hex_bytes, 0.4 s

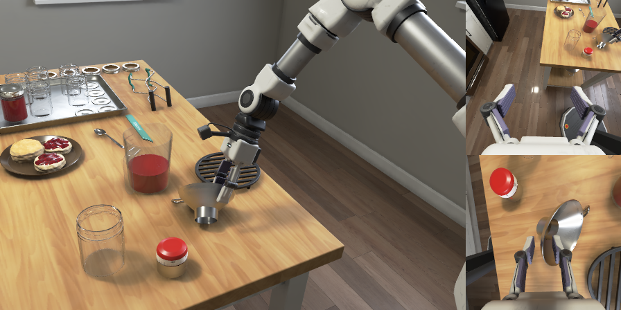R 16 588 815, -32 89 -31, -40 17 90, 33. L -136 340 183, -42 64 64, 83 0 55, 96. Camera 1596, 4 51 86, 100 -8 0

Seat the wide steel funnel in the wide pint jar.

8008008008077FF7F4FD5800800800800800800000
